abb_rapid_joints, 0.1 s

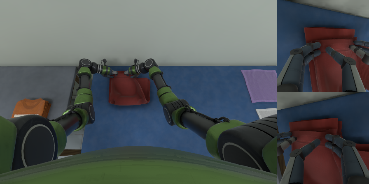R joints -16 22 58 63 -64 75, 608 64 838, 24 34 -91, 10 -94 -33, 12, tips 0 -15 145, 12 15 147, -12 12 146. L joints 13 19 61 61 -89 63, 608 187 838, 24 -34 -91, -8 -94 33, 12, tips 0 16 146, 12 -14 147, -12 -12 146. Torso joints 711. Base. Head 0 66. Camera 90 1 1694, 41 0 -91, 0 -100 0
T_ROB_R: MoveAbsJ [-16.4,21.5,57.8,62.8,-63.7,75.3], vmax, fine, tool0;
T_ROB_R: g_MoveTo 11.6;
T_ROB_R: Set_thumb [0.0,-15.2,145.1];
T_ROB_R: Set_index [11.5,14.8,147.1];
T_ROB_R: Set_middle [-11.5,12.3,145.8];
T_ROB_L: MoveAbsJ [12.7,19.3,61.2,60.7,-88.9,62.8], vmax, fine, tool0;
T_ROB_L: g_MoveTo 12.1;
T_ROB_L: Set_thumb [0.0,15.9,145.6];
T_ROB_L: Set_index [11.5,-14.4,146.6];
T_ROB_L: Set_middle [-11.5,-12.3,146.1];
Set_torso [711.1];
Set_base [0.0,0.0,0.0];
Set_head [0.1,66.1];

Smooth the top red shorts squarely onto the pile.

T_ROB_R: MoveAbsJ [-16.1,22.8,55.3,63.4,-63.3,73.8], vmax, fine, tool0;
T_ROB_R: g_MoveTo 17.8;
T_ROB_R: Set_thumb [0.0,-15.4,145.2];
T_ROB_R: Set_index [11.5,14.4,146.3];
T_ROB_R: Set_middle [-11.5,24.3,149.8];
T_ROB_L: MoveAbsJ [12.6,20.6,58.9,60.8,-88.3,61.9], vmax, fine, tool0;
T_ROB_L: g_MoveTo 17.4;
T_ROB_L: Set_thumb [0.0,15.8,145.2];
T_ROB_L: Set_index [11.5,-14.9,146.5];
T_ROB_L: Set_middle [-11.5,-23.1,149.9];
Set_base [0.1,0.0,0.0];
Set_head [-0.1,66.1];
